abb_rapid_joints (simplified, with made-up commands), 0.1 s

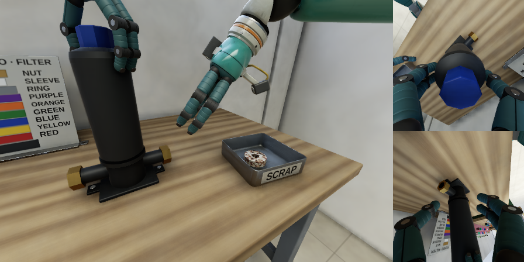R joints 73 59 -57 105 -81 63 73, 470 -70 159, 7 57 -82, -96 26 10, 70, tips 0 -44 146, 12 43 147, -12 43 146. L joints 128 42 -111 79 -51 75 107, 506 74 257, -1 0 -100, 55 83 0, 84, tips 0 55 145, 12 -46 147, -12 -46 147. Torso joints 479. Base. Head -12 24. Camera 198 -20 252, 89 -20 -41, -21 -98 0
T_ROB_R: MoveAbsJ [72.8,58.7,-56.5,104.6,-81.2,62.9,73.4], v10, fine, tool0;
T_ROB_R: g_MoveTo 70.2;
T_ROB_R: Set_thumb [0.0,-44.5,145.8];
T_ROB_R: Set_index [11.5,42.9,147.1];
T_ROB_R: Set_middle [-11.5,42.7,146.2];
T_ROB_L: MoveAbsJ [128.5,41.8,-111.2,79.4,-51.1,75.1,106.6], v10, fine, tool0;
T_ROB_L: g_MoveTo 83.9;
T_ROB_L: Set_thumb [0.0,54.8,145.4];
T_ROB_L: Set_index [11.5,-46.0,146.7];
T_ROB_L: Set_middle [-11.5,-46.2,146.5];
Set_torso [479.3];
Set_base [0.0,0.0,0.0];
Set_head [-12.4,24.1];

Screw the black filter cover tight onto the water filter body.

T_ROB_R: g_MoveTo 70.9;
T_ROB_R: Set_thumb [0.0,-45.0,145.8];
T_ROB_R: Set_index [11.5,43.2,147.1];
T_ROB_R: Set_middle [-11.5,43.0,146.2];
T_ROB_L: MoveAbsJ [125.5,42.9,-106.2,79.5,-54.9,77.6,82.4], v200, fine, tool0;
T_ROB_L: g_MoveTo 63.9;
T_ROB_L: Set_thumb [0.0,23.8,142.4];
T_ROB_L: Set_index [11.5,-25.0,144.7];
T_ROB_L: Set_middle [-11.5,-24.2,144.5];
Set_base [-0.1,0.1,0.0];
